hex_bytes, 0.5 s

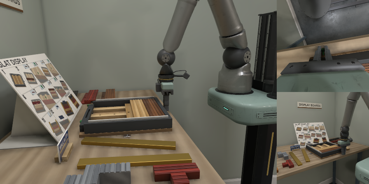R 116 288 880, 0 100 0, 0 0 -100, 12. Base. Camera 1150, -1 23 97, 100 3 0

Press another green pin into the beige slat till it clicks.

7F67F56C77588868F3FF1800800800
